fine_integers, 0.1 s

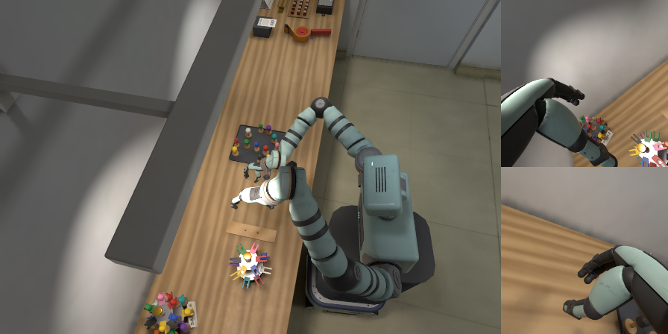R 561 -240 118, 18 31 -93, 88 -47 1, 37, tips 13 15 105, 18 64 106, 4 64 106. L 486 111 641, 0 0 -100, -100 0 0, 81, tips 13 10 103, 18 -89 104, 3 -90 105. Base. Camera 405 470 1498, 11 -49 -87, -99 -11 -6
56064,-24014,11830,-25047,-15165,-4688,3685,1270,1468,10456,1785,6398,10575,364,6428,10570,48625,11134,64077,-22208,22208,-5,8060,1269,1031,10332,1784,-8904,10426,345,-8953,10525,0,0,0

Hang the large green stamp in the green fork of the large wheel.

57122,-29213,11452,-25353,-14591,-4824,3708,1295,1464,10455,1777,6317,10569,368,6435,10566,48658,11138,64072,-22205,22203,17,8060,1268,1031,10332,1784,-8904,10426,345,-8953,10525,2,-4,0
